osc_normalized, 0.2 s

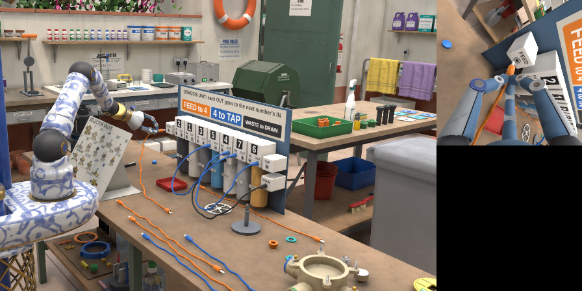R 671 328 216, 87 -12 -49, 12 -89 44, 1, tips 0 -10 147, 5 3 145, -8 6 148. Base. Camera -475 -1553 741, 61 75 -26, 78 -62 4

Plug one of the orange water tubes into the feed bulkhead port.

[0.031, -0.012, -0.006, 0.004, -0.003, -0.088, 1.00, 0.000, 0.000, 0.000, 0.000, 0.000, 0.000, 0.000, 0.000, 0.000, 0.000, 0.000, 0.000]
